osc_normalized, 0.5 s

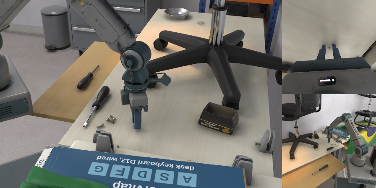R 414 -430 769, 1 -1 -100, -33 -94 0, 23. Camera -18 -1201 1411, 43 74 -52, 87 -50 1

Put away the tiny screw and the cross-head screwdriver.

[0.001, -0.001, -0.039, 0.000, 0.000, 0.000, 0.59]
